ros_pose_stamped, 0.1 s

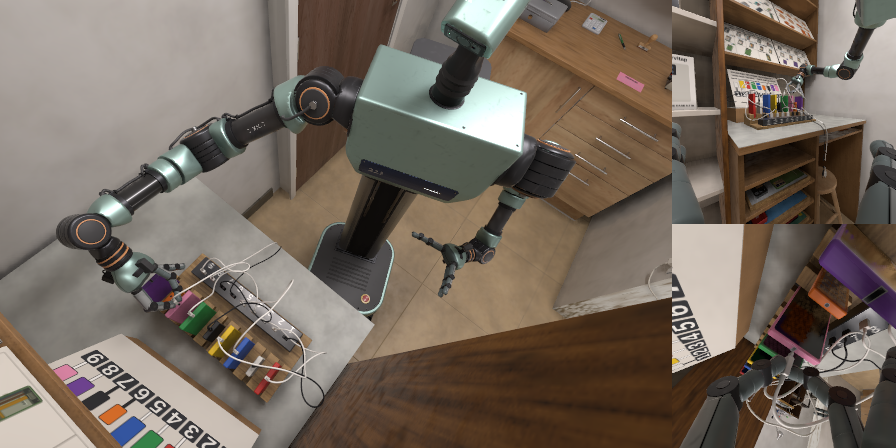R 529 -423 1061, 21 60 -77, -89 -21 -41, 45, tips 0 -6 143, 12 104 128, -12 8 144. L 165 169 947, 56 -80 20, -81 -58 -5, 126, tips 0 96 132, 12 -103 128, -12 -103 128. Base. Camera 585 -99 1848, -44 -3 -90, -31 94 12
right_pose: {position: {x: 0.5295, y: -0.4230, z: 1.0611}, orientation: {x: -0.773, y: 0.536, z: 0.088, w: 0.327}}
right_gripper: {position: 0.0449}
right_thumb: {thumb_x: 0.0000, thumb_y: -0.0061, thumb_z: 0.1430}
right_index: {index_x: 0.0115, index_y: 0.1036, index_z: 0.1282}
right_middle: {middle_x: -0.0115, middle_y: 0.0081, middle_z: 0.1441}
left_pose: {position: {x: 0.1652, y: 0.1693, z: 0.9472}, orientation: {x: 0.553, y: -0.306, z: 0.695, w: 0.342}}
left_gripper: {position: 0.1261}
left_thumb: {thumb_x: 0.0000, thumb_y: 0.0961, thumb_z: 0.1324}
left_index: {index_x: 0.0115, index_y: -0.1033, index_z: 0.1280}
left_middle: {middle_x: -0.0115, middle_y: -0.1033, middle_z: 0.1280}
base: {forward: 0.0000, left: 0.0000, turn_left: 0.000}

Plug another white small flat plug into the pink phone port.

right_pose: {position: {x: 0.5301, y: -0.4225, z: 1.0601}, orientation: {x: -0.775, y: 0.530, z: 0.110, w: 0.326}}
right_gripper: {position: 0.0304}
right_thumb: {thumb_x: 0.0000, thumb_y: 0.0057, thumb_z: 0.1366}
right_index: {index_x: 0.0115, index_y: 0.1036, index_z: 0.1283}
right_middle: {middle_x: -0.0115, middle_y: -0.0062, middle_z: 0.1373}
left_pose: {position: {x: 0.1653, y: 0.1694, z: 0.9471}, orientation: {x: 0.553, y: -0.307, z: 0.695, w: 0.342}}
left_thumb: {thumb_x: 0.0000, thumb_y: 0.0960, thumb_z: 0.1325}
left_index: {index_x: 0.0115, index_y: -0.1034, index_z: 0.1279}
left_middle: {middle_x: -0.0115, middle_y: -0.1034, middle_z: 0.1279}
base: {forward: 0.0000, left: -0.0001, turn_left: 0.000}
